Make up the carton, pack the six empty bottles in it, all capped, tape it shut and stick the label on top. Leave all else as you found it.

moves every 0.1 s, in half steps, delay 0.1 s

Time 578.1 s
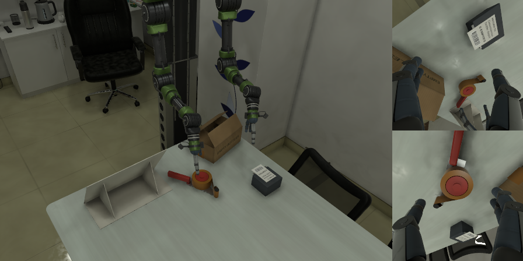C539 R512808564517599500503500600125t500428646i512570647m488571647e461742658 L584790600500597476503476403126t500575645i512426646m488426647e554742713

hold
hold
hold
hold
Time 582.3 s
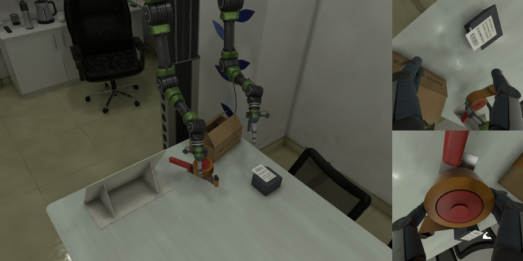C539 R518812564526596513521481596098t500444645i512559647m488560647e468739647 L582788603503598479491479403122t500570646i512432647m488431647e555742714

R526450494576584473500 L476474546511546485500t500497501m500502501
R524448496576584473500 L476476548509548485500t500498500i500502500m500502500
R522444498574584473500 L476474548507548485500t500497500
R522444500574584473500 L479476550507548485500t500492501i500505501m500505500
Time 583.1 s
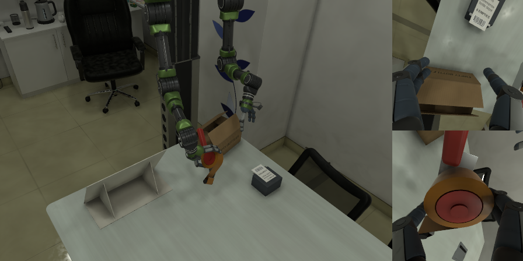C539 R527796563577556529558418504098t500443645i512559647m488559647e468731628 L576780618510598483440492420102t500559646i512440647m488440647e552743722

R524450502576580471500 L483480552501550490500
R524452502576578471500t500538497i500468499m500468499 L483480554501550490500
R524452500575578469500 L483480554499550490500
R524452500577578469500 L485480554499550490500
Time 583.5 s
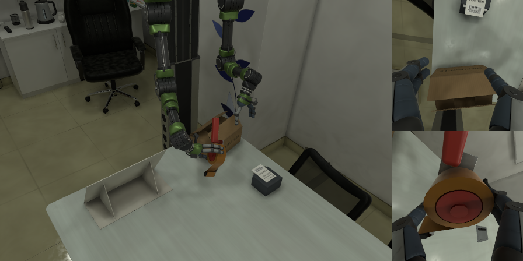C539 R532788562594534508533421448098t500443645i512558647m488559647e465733630 L573777626511598481420497440105t500562646i512439646m488439646e550743726

R524452498577576467500 L485482554499550492500
R522450498579576467500 L487480553499552492500
R522450498579574467500 L487480555497552492500
R516458501568562472500 L490484547497542494500
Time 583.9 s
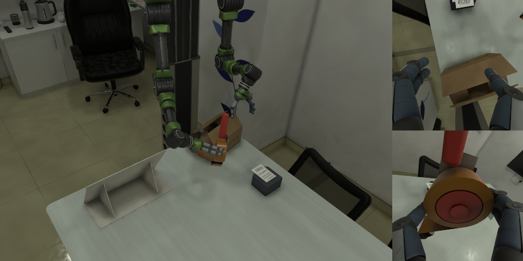C539 R537779560595519474485455412098t500443645i512558647m488559647e462738641 L570774635509597477405502469105t500562646i512439646m488439646e549743730

R510470501542538480500 L493490531500526496500
R504484502519518490500
hold
hold
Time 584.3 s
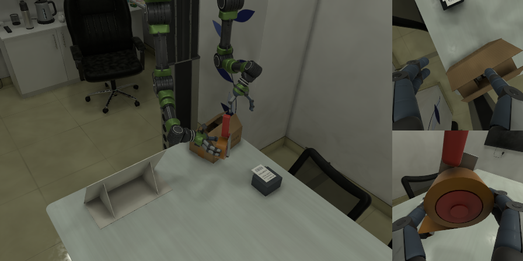C539 R538776560591517461466474409098t500443645i512559647m488559647e461739647 L570773639508597475402503480105t500562646i512439646m488439646e548743732

L500498502500500500500
B499501499
R498496504 L498498504 B493505491
B483513476
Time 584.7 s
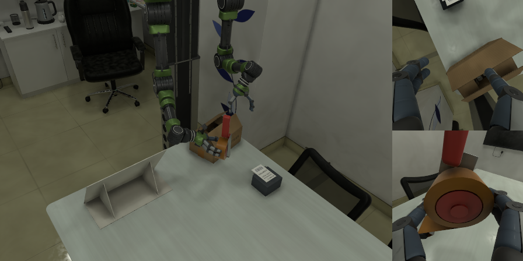C539 R537776560590517461466474410098t500443645i512559647m488559647e461739648 L569773639508597476402504481105t500562646i512439646m488439646e548743732

B470523458
B460531444
B454536436
B453538433
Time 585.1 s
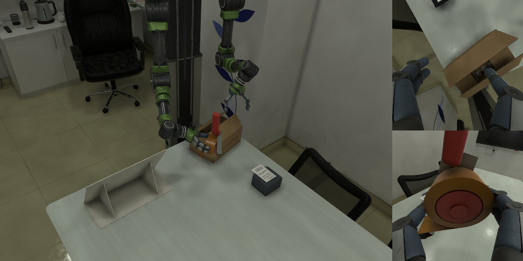C539 R519776571585517450455474415098t500443645i512559647m488559647e454740673 L561773645505597475400504493105t500562646i512439646m488439646e553743743

B455536435
B461531443
B470523457
B482514474
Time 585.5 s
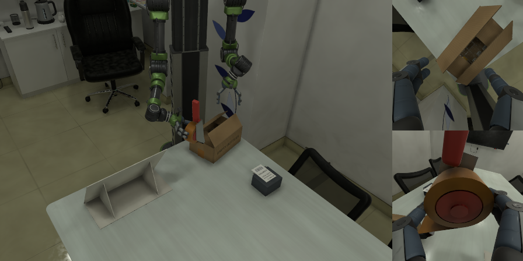C539 R498775593575517436441474424098t500443645i512559647m488559647e451739699 L552772658501596474401504511105t500562646i512439646m488439646e560743753

hold
hold
hold
hold
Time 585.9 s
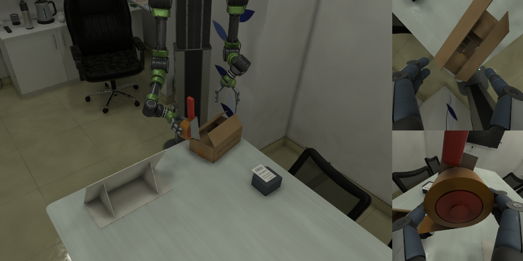C539 R495776595573517434438474426098t500443645i512559647m488559647e451739702 L551773659500597474401503513105t500562646i512439646m488439646e561743754

hold
hold
hold
hold
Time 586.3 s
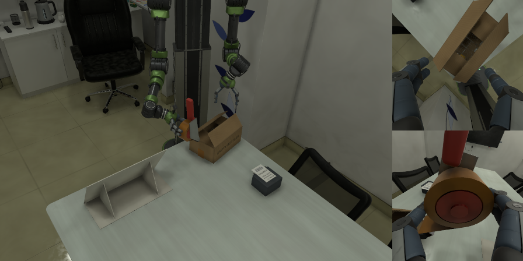C539 R495776595573517434438474426098t500443645i512559647m488559647e451739702 L550773659500597474401504513105t500562646i512439646m488439646e561743754

hold
hold
hold
hold
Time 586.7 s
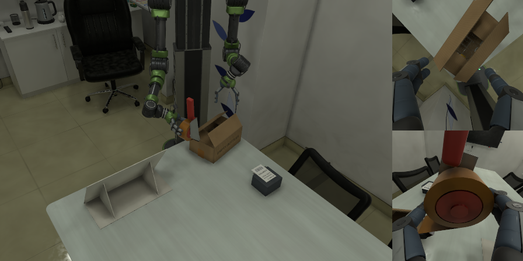C539 R495776595573517434438474426098t500443645i512559647m488559647e451739702 L551773659500597474401503513105t500562646i512439646m488439646e561743754

hold
R500498504 L500502504
R500512502e500514498 L500514502e500514496
R500530502e500532498 L500532502e500532496
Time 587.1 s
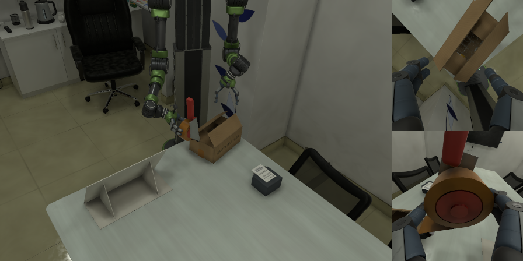C539 R495776595573517434438474426098t500443645i512559647m488559647e451740702 L551773659500597474401503513105t500562646i512439646m488439646e561743754

R500546502e500548498 L500546502e500548496
R500550502e500554498 L500550502e500556496
R500542502e500548498 L500544502e500548496
Re500532498 L500528502e500532496
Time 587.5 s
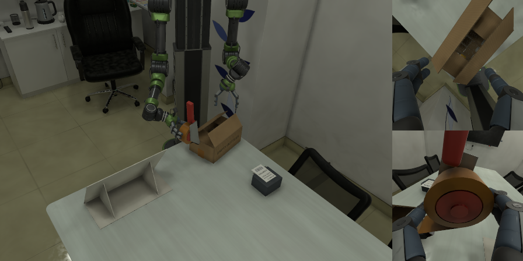C539 R495784595573517434438474426098t500443645i512558647m488559647e451748702 L551781659500597474401503513105t500562646i512439646m488439646e561751754

hold
R500500504
hold
hold
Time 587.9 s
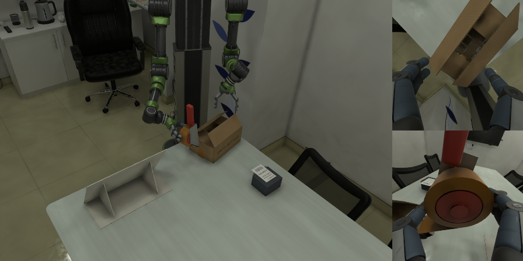C539 R495786595573517434438474426098t500443645i512559647m488559647e451749702 L551783659500597474401503513105t500562646i512439646m488439646e561753754

R500498502
hold
R500510502 L500500504
R502538502500498498500 L501500508
R502568504498498496500 L501500510
